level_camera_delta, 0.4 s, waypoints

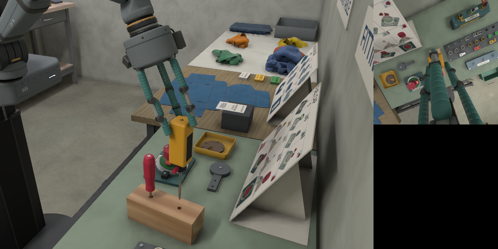R -5 336 640, 37 90 -21, -3 -22 -98, 50. Base. Camera 646, 1 47 88, 100 -3 0

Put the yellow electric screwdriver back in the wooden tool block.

R501532500499499500491 B500500500
